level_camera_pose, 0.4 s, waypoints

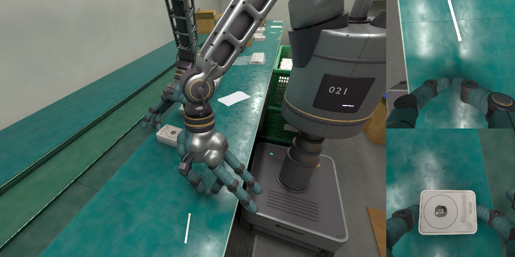R -133 537 687, -30 86 -41, -87 -7 49, 108, tips 0 -75 232, 37 124 232, 0 62 234, -37 124 232. L 9 546 383, 4 98 -17, -90 10 41, 0, tips 0 16 231, 37 -162 209, 0 -11 235, -37 -162 209. Camera 577, -3 61 79, 100 6 0
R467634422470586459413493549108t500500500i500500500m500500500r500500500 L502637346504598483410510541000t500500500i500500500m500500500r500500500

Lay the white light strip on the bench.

R467634422470586459413493549110t500499500m500501500 L502637346504598483410510542036t500521501i500498498m500483500r500498498
